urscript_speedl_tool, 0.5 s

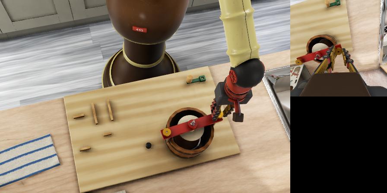R 282 1004 399, 0 100 0, 100 0 6, 24. Base. Camera 2141, 3 91 41, 100 -4 0

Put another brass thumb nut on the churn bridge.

speedl(in_tool([0.000, 0.000, 0.020, 0.00, 0.00, 0.00]), a=5)
rq_move(255)
set_base([0.000, 0.000, 0.000])
